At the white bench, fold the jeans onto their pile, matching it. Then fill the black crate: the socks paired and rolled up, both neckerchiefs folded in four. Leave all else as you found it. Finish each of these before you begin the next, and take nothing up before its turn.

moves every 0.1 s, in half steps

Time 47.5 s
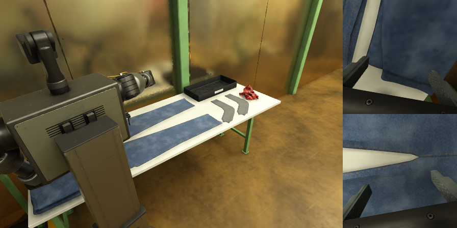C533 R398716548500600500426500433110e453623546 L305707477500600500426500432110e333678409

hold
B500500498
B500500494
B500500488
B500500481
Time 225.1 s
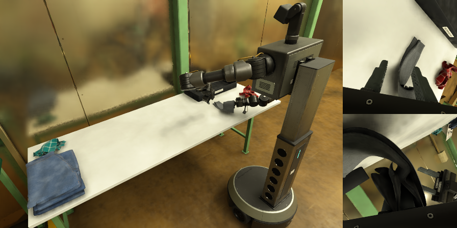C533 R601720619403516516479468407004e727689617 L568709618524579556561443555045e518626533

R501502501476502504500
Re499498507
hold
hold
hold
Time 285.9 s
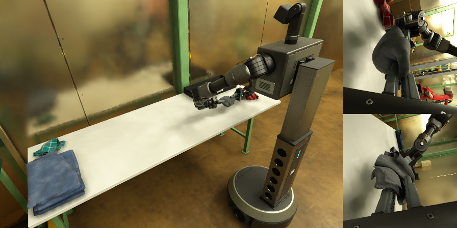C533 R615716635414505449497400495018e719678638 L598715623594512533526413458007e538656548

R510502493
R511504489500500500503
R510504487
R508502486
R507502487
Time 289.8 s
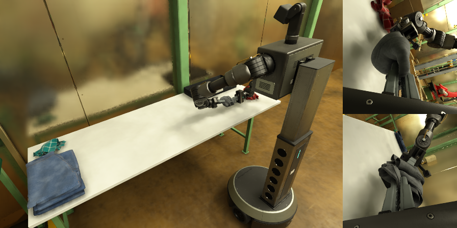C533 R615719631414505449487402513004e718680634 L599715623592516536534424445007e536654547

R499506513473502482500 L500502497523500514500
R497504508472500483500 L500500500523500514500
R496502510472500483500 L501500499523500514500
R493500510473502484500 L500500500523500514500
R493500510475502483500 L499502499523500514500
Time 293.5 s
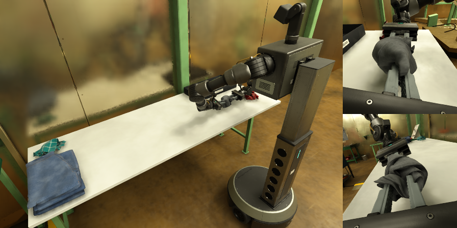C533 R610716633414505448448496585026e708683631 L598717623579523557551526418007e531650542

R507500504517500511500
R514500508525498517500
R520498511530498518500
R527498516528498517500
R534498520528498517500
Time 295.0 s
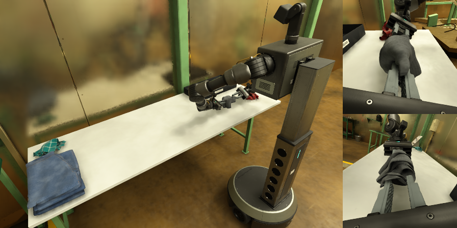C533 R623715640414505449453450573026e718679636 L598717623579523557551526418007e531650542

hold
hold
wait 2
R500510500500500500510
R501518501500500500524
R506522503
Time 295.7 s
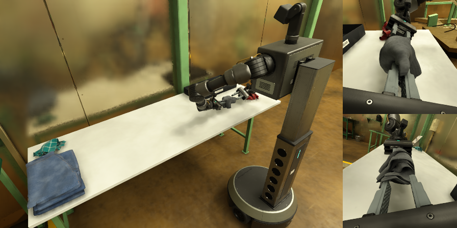C533 R623717640414505449453450573043e717678637 L598717623579523557551526418007e531650542

R511520506501500499521
R524512513
R537500523500500500513e521482521
R545490528e538478524
R545484528e541480521
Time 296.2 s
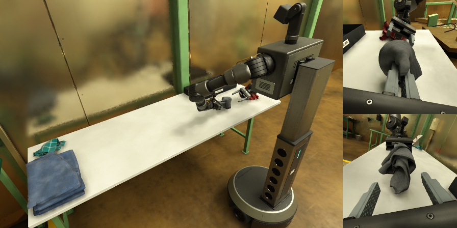C533 R630719644414505449453450573076e720675641 L598717623579523557551526418007e531650542

R531488517
hold
hold
R499498499
hold
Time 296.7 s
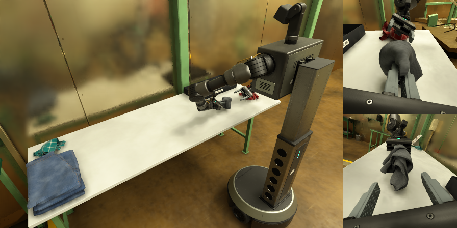C533 R634717646414505449453450573076e724674643 L598717623579523557551526418007e531650542

hold
R500500500
hold
hold
hold
hold
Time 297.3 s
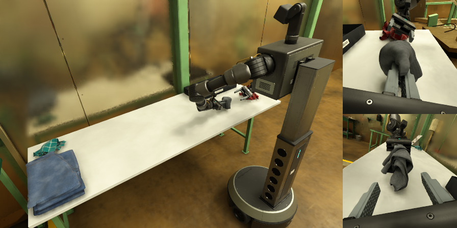C533 R634717646414505449453450573076e724674643 L598717623579523557551526418007e531650542

hold
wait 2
R500478500510500507497 L500486500
R501456501521498513500 L500470500
R503444503527498516500 L501462499
R503442503527498516500 L501462499
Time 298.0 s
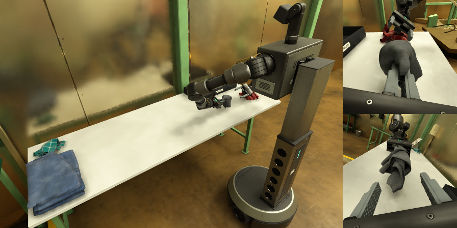C533 R634710647414505448456439566073e729674641 L598712623579523557551526418007e529647542

R501444501525498517500 L499464499
R501444504525498517497 L499462501
R500446503525498517500 L500462500
R500448503530498518500 L500462500
R501466501554498534500 L501462499
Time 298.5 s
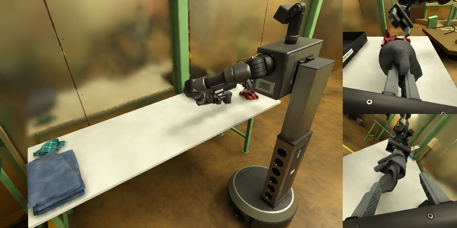C533 R634696648415506448466419548070e736673641 L598703623579523557551526418007e525640540

R501486501578496549500 L500462500
R501498499592494558500 L500462500e487470499
R500500500596494559500 L499464501
R500500500596494559500 L500464500
R500500500596494559500 L500464500
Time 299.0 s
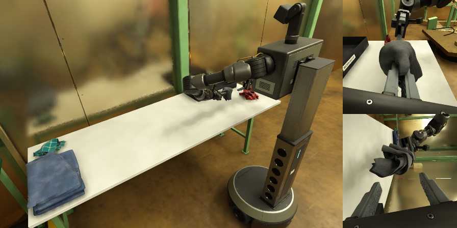C533 R634695648415505448511404473070e740669644 L598693623579523557551526418007e522633540

R500500500596494559500 L501462499
R500500500599496559500 L500462500
R501500499598496558500 L500462500
R501500499596494559500 L500462500
R500500500598494561500e509474520 L500464500
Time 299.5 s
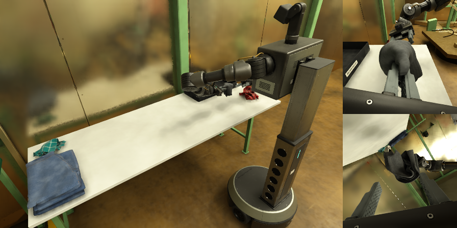C533 R634695647414505448548472417070e743664647 L598684623579523557551526418007e519628538

R500500500598494561500 L500464500
R500500500598496558500 L500462500
R500500500598496558500 L500462500
R500500500598494561500 L500462500
R501498501596494559500 L501464499
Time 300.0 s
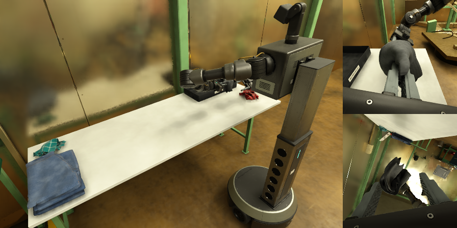C533 R634695648414505448541567438070e744658651 L598675623579523557551526418007e517622536

R501500501596494559500 L500462500e494472500
R500500500598494558500 L500462500
R500500497596494559500 L500462500
R500498500596496559500 L500462500
R501500499596496559500 L500464500
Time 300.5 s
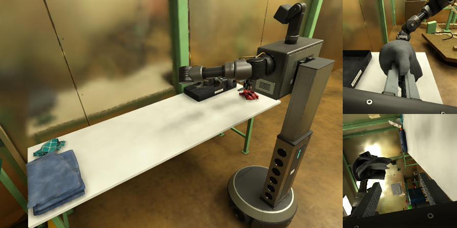C533 R634695648415505448501600509070e744654655 L598666623579523557551526418007e516616535

R500500500596494559500 L500464500
R500500500596494559500 L500464500
R499500501599494559500 L500462500
R500500500599494559500 L500462500
R500494500592494555500 L501462499
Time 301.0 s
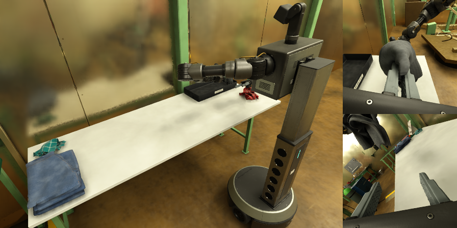C533 R634695648414506448454538580070e743649658 L598656623579523557551526418007e515610533

R501468501567496541500 L501462499
R500436506541498524500 L500464500
R500418506527498513500 L500462500
R500416506521498510500 L500462500e497470497
R500416506521498510500 L500462500
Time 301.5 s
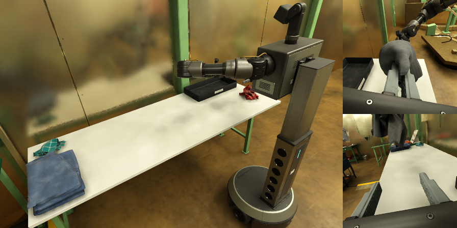C533 R634680649414507449448493585070e748640661 L598646623579523557551526418007e514604532

R499416507521498510500 L500462500
R499416507521496510500 L500464500
R497416506523496511500e513450513 L500464500
R500416506523498511500 L500464500
R500422506521498510500 L500464500
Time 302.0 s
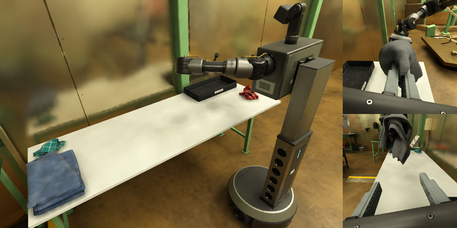C533 R633661650415509448448474581070e752628664 L598638623579523557551526418007e514599531

R500448503514498506500 L501476499
L501490499
hold
hold
hold
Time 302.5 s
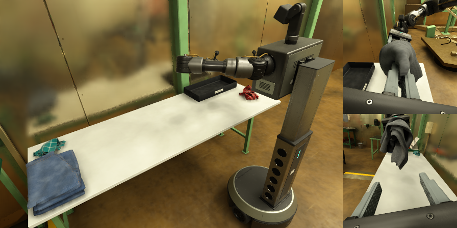C533 R633652651415511449448466578070e753624665 L598634623579523557551526418007e514597530

R500500500
hold
hold
hold
hold
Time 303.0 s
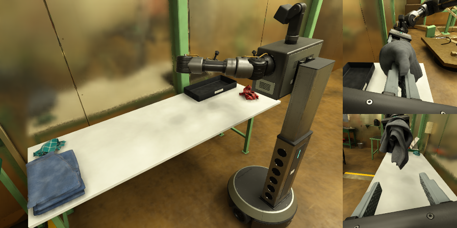C533 R633652651415511449448466578070e753624665 L598634623579523557551526418007e514597530

hold
hold
hold
hold
hold
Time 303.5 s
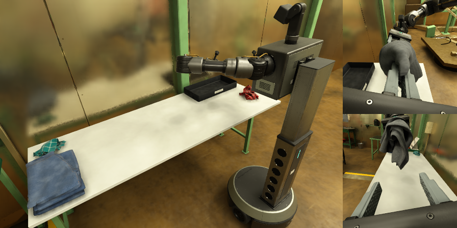C533 R633652651415511449448466578070e753624665 L598634623579523557551526418007e514597530

R477496494494488497495
R455494489490476496490
R441492486489470494500
R441494486487470493496
R443492486489470494500
